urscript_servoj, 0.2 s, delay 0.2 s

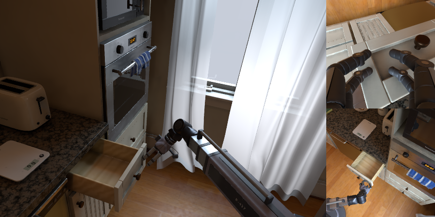R joints 44 47 52 39 -80 -131, 604 -323 794, 55 32 -77, 0 92 38, 31, tips 19 -23 147, 18 23 147, -18 22 146, -18 -24 146. Torso joints 653. Camera 307 539 1649, 23 -82 -52, -94 -32 8
servoj([0.7655, 0.047, 0.052, 0.6744, -1.3915, -2.2791])
rq_move(193)
set_thumb([0.019, -0.023, 0.147])
set_index([0.018, 0.023, 0.147])
set_middle([-0.018, 0.022, 0.146])
set_ring([-0.018, -0.024, 0.146])
set_torso([0.653])

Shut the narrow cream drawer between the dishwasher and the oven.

servoj([0.6672, 0.082, 0.087, 0.6605, -1.3294, -2.2012])
rq_move(194)
set_middle([-0.018, 0.023, 0.147])
set_ring([-0.018, -0.023, 0.147])
